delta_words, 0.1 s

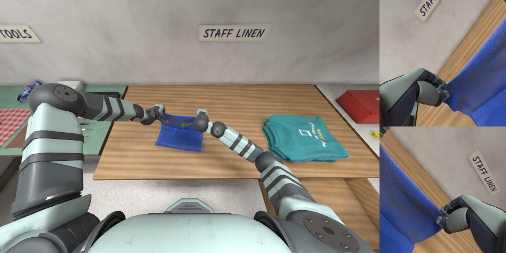R 58 591 461, 4 97 26, 13 -26 96, 1, tips 13 37 101, 15 52 105, 3 50 104, -11 46 103. L -158 592 497, 4 96 26, -14 27 -95, 1, tips 14 -35 103, 16 -50 105, 3 -48 104, -11 -44 102. Base. Head 0 55. Camera 1518, 0 82 57, 100 0 0

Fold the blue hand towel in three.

R left 1 down 3 near 6 tipaway 1 close 1t503518490i501483493m501493497r500500500 L left 1 down 3 near 5 tipaway 1 close 1t502478488i500517493m501506497r500500500 B500500500 E500499
